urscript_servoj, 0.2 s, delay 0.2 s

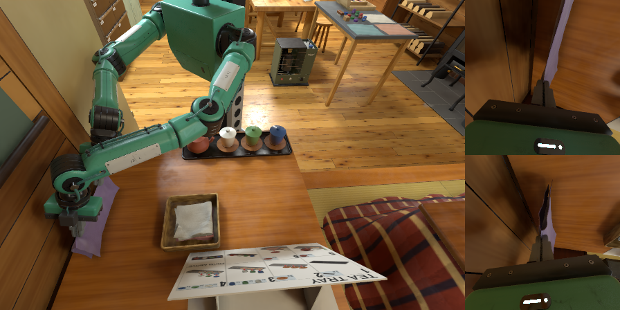R joints 81 -12 -83 51 -131 64 19, 770 215 135, 58 21 -79, -65 69 -31, 2. L joints 81 25 -70 41 67 -71 -119, 890 327 133, 40 -1 -92, -66 69 -30, 2. Torso joints 529. Base. Camera 788 784 725, -51 -40 -76, -64 76 2
servoj([1.4057, -0.2094, -1.4403, 0.8868, -2.2900, 1.1162, 0.3387]) # right
rq_move(251) # right
servoj([1.4144, 0.4306, -1.2273, 0.7142, 1.1709, -1.2325, -2.0748]) # left
rq_move(250) # left
set_torso([0.529])
set_base([0.000, 0.000, 0.0000])

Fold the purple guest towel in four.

servoj([1.4017, -0.2220, -1.4600, 0.8958, -2.3208, 1.1199, 0.3728]) # right
rq_move(250) # right
servoj([1.3972, 0.4707, -1.2303, 0.7712, 1.1809, -1.2095, -2.0543]) # left
rq_move(247) # left
set_base([0.000, 0.000, 0.0001])
